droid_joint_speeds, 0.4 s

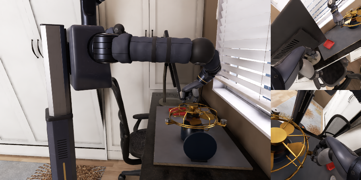R joints 89 38 -105 76 130 -80 -104, 535 -179 143, 1 0 -100, -69 73 -1, 8, tips 18 31 124, 15 64 125, 6 45 62, -10 43 56, -22 42 51. L joints 98 80 -70 136 92 -75 29, 421 239 361, -1 1 -100, -87 50 1, 56, tips 15 -11 124, 23 -83 125, 7 -82 125, -10 -40 66, -21 -39 60. Torso joints 712. Base. Camera -117 -932 454, 41 89 -23, 91 -42 -2

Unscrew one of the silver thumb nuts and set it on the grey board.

[0.10, -0.52, -0.18, -0.27, -0.42, -0.82, -1.55, 1.00, 0.000, 0.000, 0.000, 0.000, 0.000, 0.000, 0.000, 0.000, 0.000, 0.000, 0.000, 0.000, 0.000, 0.000, 0.000, 0.01, 0.01, 0.01, 0.00, 0.01, -0.01, 0.00, 0.41, 0.000, 0.000, 0.000, 0.000, 0.000, 0.000, 0.000, 0.000, 0.000, 0.000, 0.000, 0.000, 0.000, 0.000, 0.000, -0.003, 0.001, 0.000, -0.002]
